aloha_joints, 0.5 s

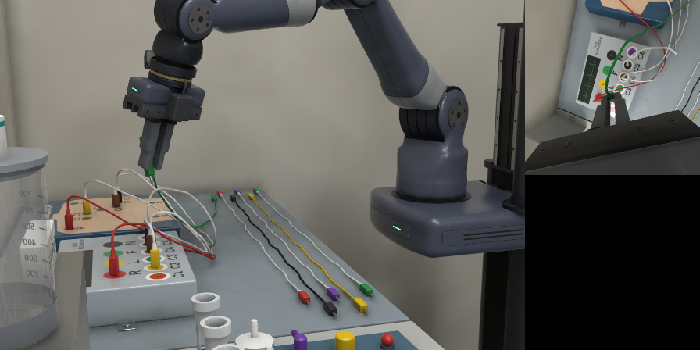R joints -26 51 44 -15 76 86, 653 231 1069, 25 -15 -96, -82 -55 -13, 11. Torso joints 540. Base. Camera 718 1206 1237, -23 -95 -20, -97 24 -2
[-0.457, 0.897, 0.769, -0.257, 1.321, 1.496, 0.10, 0.540, 0.000, 0.000, 0.000]

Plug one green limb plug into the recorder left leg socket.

[-0.485, 1.074, 0.739, -0.670, 1.197, 1.487, 0.00, 0.540, 0.000, 0.000, 0.000]
